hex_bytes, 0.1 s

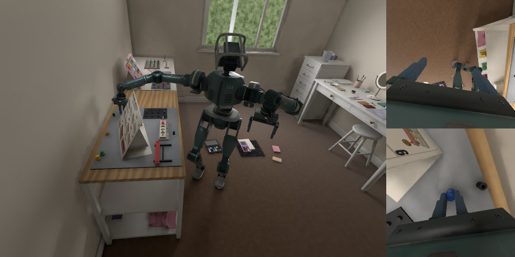R -517 857 1348, -2 99 -17, -99 0 15, 20. L 396 588 810, 0 100 0, -92 0 40, 110. Base. Camera 906, 4 59 81, 100 -7 0

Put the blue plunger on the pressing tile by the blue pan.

8017CE710800800800DF1800800800800800800000800800800
